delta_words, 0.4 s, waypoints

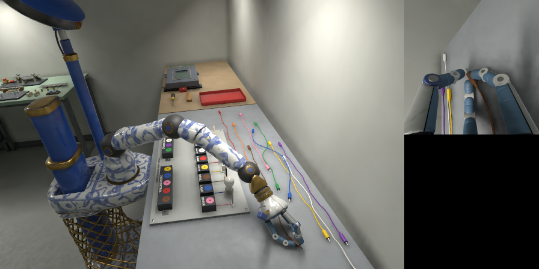R 239 689 466, 47 55 -69, -31 84 45, 14, tips 0 -23 146, 13 -1 144, -10 0 143. Base. Camera 702, -4 52 85, 100 7 0

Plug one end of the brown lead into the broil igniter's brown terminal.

R left 2 up 12 away 4 tipaway 0 close 14t500500500i480499490m519498490 B500500500
